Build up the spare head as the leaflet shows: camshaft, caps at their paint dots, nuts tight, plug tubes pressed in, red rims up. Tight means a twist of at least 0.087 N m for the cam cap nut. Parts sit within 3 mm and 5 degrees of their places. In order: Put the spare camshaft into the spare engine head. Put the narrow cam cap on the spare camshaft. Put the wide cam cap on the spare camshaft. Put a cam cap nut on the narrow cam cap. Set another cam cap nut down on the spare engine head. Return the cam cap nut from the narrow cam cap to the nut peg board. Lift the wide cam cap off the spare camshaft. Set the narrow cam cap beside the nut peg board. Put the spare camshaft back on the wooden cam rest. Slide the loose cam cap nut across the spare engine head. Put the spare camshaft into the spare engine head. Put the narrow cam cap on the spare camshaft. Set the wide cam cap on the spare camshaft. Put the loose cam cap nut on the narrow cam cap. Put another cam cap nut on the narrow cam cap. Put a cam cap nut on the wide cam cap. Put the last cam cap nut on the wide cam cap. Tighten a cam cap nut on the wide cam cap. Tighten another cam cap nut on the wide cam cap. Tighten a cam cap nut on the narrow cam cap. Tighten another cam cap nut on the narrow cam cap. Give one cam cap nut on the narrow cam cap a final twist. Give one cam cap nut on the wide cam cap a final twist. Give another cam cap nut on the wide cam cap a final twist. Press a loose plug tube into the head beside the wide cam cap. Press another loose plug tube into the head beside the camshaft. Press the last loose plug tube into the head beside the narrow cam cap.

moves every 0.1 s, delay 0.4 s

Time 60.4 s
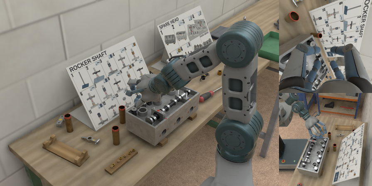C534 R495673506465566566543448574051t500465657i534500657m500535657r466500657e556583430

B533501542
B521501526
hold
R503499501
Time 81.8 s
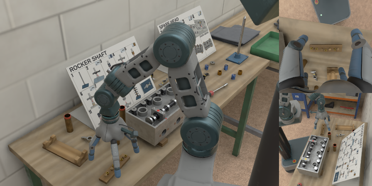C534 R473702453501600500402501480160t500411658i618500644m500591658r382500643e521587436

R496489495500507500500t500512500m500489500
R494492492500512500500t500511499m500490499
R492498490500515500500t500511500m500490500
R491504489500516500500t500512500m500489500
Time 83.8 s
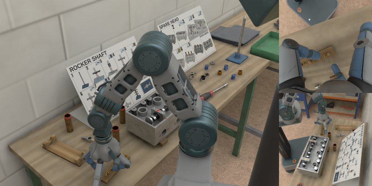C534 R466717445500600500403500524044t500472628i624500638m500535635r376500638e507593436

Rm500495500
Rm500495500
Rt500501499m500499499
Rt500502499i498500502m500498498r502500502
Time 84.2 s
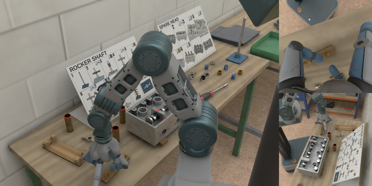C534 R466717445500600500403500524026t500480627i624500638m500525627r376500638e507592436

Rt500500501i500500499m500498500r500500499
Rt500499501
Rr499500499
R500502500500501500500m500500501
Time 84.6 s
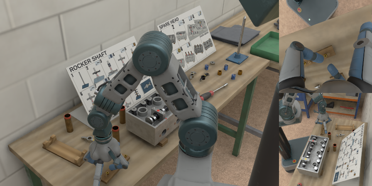C534 R466717445500600500403500524019t500482627i623500639m500520626r377500639e507592436

R500508500500502500500
R500512500500503500500
R500512500500503500500
R500511500
R501510500
R500508500
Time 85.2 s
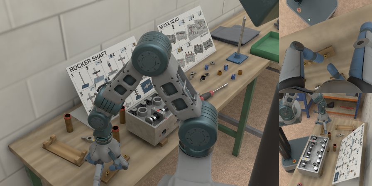C534 R466719445500600500404500526019t500481628i624500638m500519627r376500638e505594437

R500505500
hold
hold
Rt500505500m500495500
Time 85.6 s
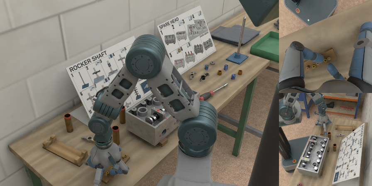C534 R467724445500600500404500528019t500481628i624500638m500519628r376500638e501596437

hold
Rt500505500m500495500
Rt500505500m500495500
Rt500505500m500495500
Rt500505500m500495500
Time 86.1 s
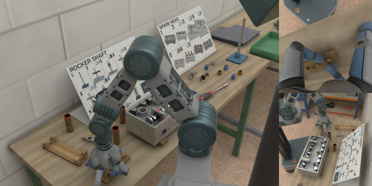C534 R467724445500600500404500528015t500483628i624500638m500517628r376500638e501596437

Rt500500499m500499499
Rt500501498i498500502m500498497r503500502
Rt500501498i494500505m500497497r507500506
Rt500502499i493500506
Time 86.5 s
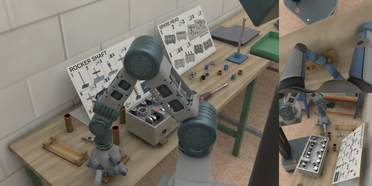C534 R467724445500600500404500528003t500489628i624500638m500512628r376500638e501596437

Ri493500506r507500505
Ri493500505r507500505
Ri493500505r507500505
Ri493500505r507500505
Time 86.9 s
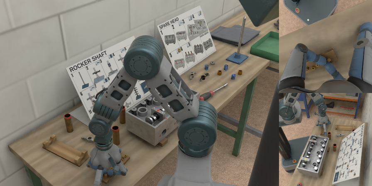C534 R467724445500600500404500528002t500489627i620500642m500511627r380500642e501596437

hold
R500496500i493500505r507500505
R500483500
R502467502500501500500i493500505r507500505
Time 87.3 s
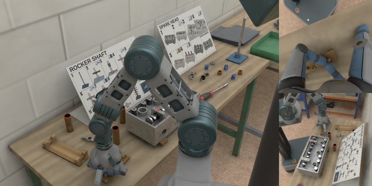C534 R466724445500600500404500528002t500490627i617500644m500511627r383500644e501596437

R506452507500503500500i493500505r506500504
R512446514500506500500i493500504r506500504
R518448523500510499500i496500502r506500504
R524454530499514499500
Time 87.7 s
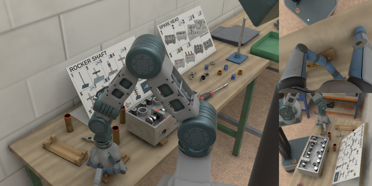C534 R467717445500600500404500529002t500490627i611500649m500511627r390500649e507592436

R529461537499517499500i497500501
R533468541500519499500
R536476545500520499500
R538483547500521499500
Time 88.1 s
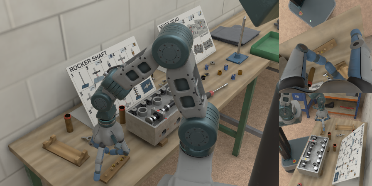C534 R472697452500600500408500539002t500490627i604500652m500511627r396500653e527585435

R539490548500522500500
R539495548500522500500e512504513
R539499549501522499500e509505518
R538503547501521499500
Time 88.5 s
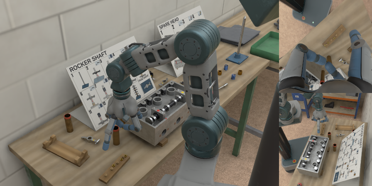C534 R488684473500600499425500566002t500490627i602500653m500511627r398500654e538584435

R533507543501519500500
R526511533501515500500
R515516518501509500500
R504516505
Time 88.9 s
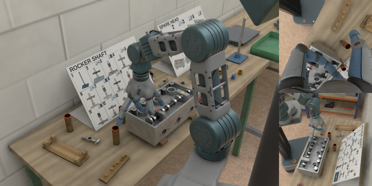C534 R504683494500600499450501587002t500490627i602500653m500511627r398500654e541585442

R499510500
hold
hold
hold
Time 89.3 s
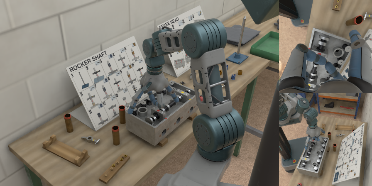C534 R511689503500600499463501593002t500490627i602500653m500511627r398500654e541588449

hold
R500501500
R500503500
R500504499
R500504499
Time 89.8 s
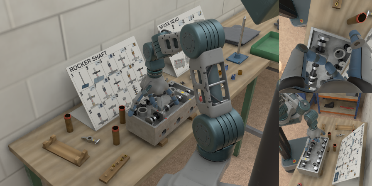C534 R511690503500600500463500593002t500490627i602500653m500511627r398500654e541588449

R500503500
R500503500
R500503500
R500503500
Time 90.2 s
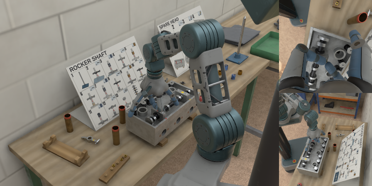C534 R511691503500600500463500593002t500490627i602500653m500511627r398500654e541588449

R500500500
hold
hold
hold
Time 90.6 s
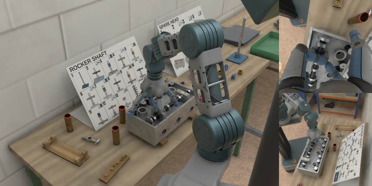C534 R511692503500600500463500593002t500490627i602500653m500511627r397500654e540589450

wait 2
Rr499500499
Rt500501499m500499499
Rt500499500m500501500r500500501
Rt500497500m500503500
Rt500495500m500505500r501500501
Rt500493500i509500495m500506500r494500496
Ri516500490r490500493
Ri517500489r483500487
Ri514500490
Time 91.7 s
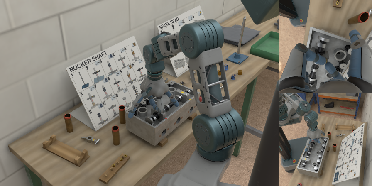C534 R511692503500600500463500593007t500487627i602500653m500513627r397500654e540589450

Ri509500493r490500492
Rr493500495
hold
Ri501500499
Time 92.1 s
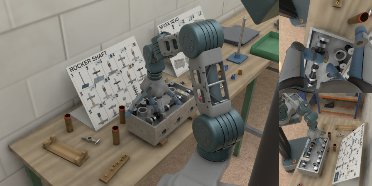C534 R511692503500600500463500593016t500482627i620500642m500517627r381500643e540589450

Ri501500499r499500499
R499494497
R499485492501501500500t500499500m500502500
R497486476503501500500
R495494456505502501500m500501500
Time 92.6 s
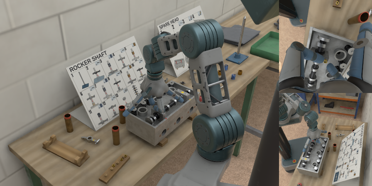C534 R511692503500600500463500593017t500482627i623500639m500517627r376500638e540589450

R492500445506503502500
R491502442506503502500
R487504444505504502500
R481506447503505502500
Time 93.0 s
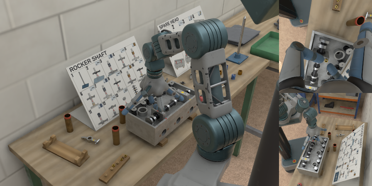C534 R510688496499600503464497593019t500481627i624500638m500519627r376500638e544584439

R471513459498506502500
R461522475494506501500e469504519
R455530494492505499500e449510532
R458535508491504497500
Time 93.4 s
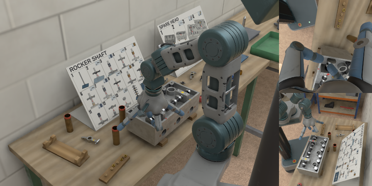C534 R506689472497599513470487595019t500481627i624500638m500519627r376500638e552582425

R468538513493503498500
R479541511496502499500
R491534505
R497525502
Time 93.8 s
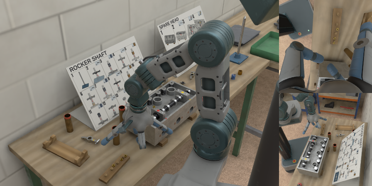C534 R490699463498600506478494597019t500481627i624500638m500519627r376500638e533585436

R500515501
hold
hold
hold
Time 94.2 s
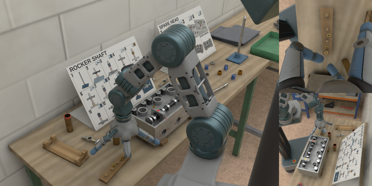C534 R483714466501600500481500598019t500481627i624500638m500519627r376500638e519592444

R499506501
R499512501499499501500
R499513500
R501511500
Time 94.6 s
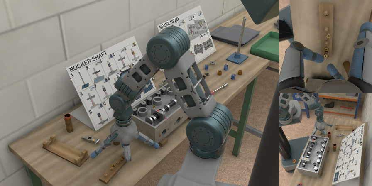C534 R483717466500600500481500598019t500481627i624500638m500519627r376500638e518593445

R500510500
R500509500
hold
hold
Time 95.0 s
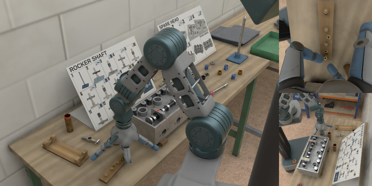C534 R482721467500600499480501598019t500481627i624500638m500519627r376500638e515595447

hold
Rt500505500m500495500
hold
Rt500505500m500495500
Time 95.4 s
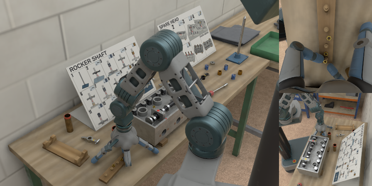C534 R482724467500600499480500598019t500481627i624500638m500519627r376500638e513596448

Rt500505500m500495500
Rt500505500m500495500
Rt500505500m500495500
Rt500505500m500495500
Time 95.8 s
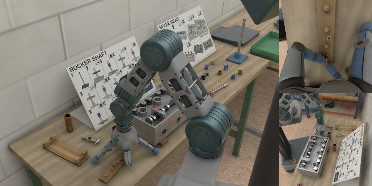C534 R482724467500600499480500598010t500486627i624500638m500515627r376500638e514596448

Rt500500499m500499499
Rt500501497i497500502m500497496r503500503
R500502500i494500505r506500506
Rt500503498i493500506m500496497r507500506
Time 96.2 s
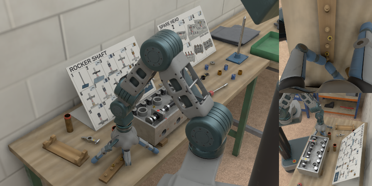C534 R482724467499600500480500598002t500490628i624500638m500511628r376500638e514596448

Ri493500505r508500506
Ri493500505r507500505
Ri493500505r507500505
Ri493500505r507500505
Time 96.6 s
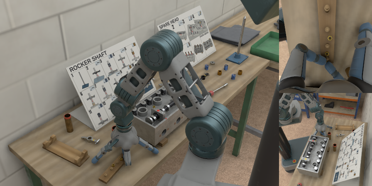C534 R482724467500600499480500598002t500490627i619500642m500511627r380500642e513596448

hold
Ri493500505r507500505
hold
R500495500
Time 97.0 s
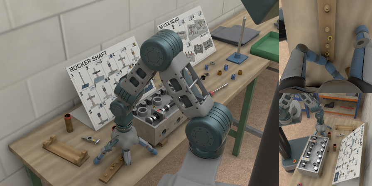C534 R482724467500600500480500598002t500490628i616500645m500511628r383500644e514596448

R500484500
R504470498i493500505r507500505
R509457495i494500504r507500505
R518453490500499499500
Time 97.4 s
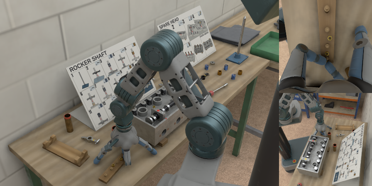C534 R482722467500600499480500598002t500490628i611500649m500511628r387500647e514596448

R528457485500498499500i499500501m500496496
R537463483500498500500r500500499
R542467484499497500500
R545473493499496499500i504500497r499500499
